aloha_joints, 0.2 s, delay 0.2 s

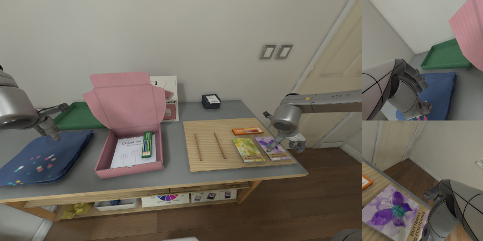R joints 104 89 -125 110 -110 80 -49, 472 -523 58, 0 0 -100, 2 -100 0, 104, tips 8 -16 130, 24 114 134, 7 118 132, -12 119 129. L joints 126 99 -123 126 -120 79 -83, 505 449 204, 12 12 -98, -69 -70 -18, 29, tips 15 -28 134, 25 -73 135, 6 -74 136, -11 -74 131. Torso joints 648. Base. Head -5 39. Camera 139 -7 538, 77 -6 -63, -8 -100 0
[2.207, 1.730, -2.148, 2.200, -2.088, 1.385, -1.457, 0.28, 0.015, -0.028, 0.134, 0.025, -0.073, 0.135, 0.006, -0.074, 0.136, -0.011, -0.074, 0.131, 1.807, 1.561, -2.184, 1.920, -1.924, 1.399, -0.856, 1.00, 0.008, -0.016, 0.130, 0.024, 0.114, 0.134, 0.007, 0.118, 0.132, -0.012, 0.119, 0.129, 0.648, 0.000, 0.000, 0.000, -0.081, 0.683]

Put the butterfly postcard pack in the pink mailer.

[2.207, 1.730, -2.148, 2.200, -2.088, 1.385, -1.457, 0.28, 0.015, -0.028, 0.134, 0.025, -0.074, 0.135, 0.006, -0.074, 0.135, -0.011, -0.075, 0.131, 1.737, 1.517, -2.185, 1.903, -1.951, 1.348, -0.802, 1.00, 0.008, -0.015, 0.130, 0.025, 0.118, 0.132, 0.007, 0.118, 0.133, -0.012, 0.119, 0.129, 0.648, 0.000, 0.000, 0.000, -0.081, 0.683]
